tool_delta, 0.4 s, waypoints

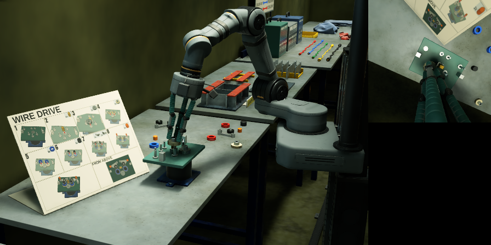R -26 540 1543, -23 97 -7, -73 -12 68, 21. Base. Camera 699, 0 31 95, 100 -1 0

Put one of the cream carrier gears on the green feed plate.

R497500509500500500490 B500500499
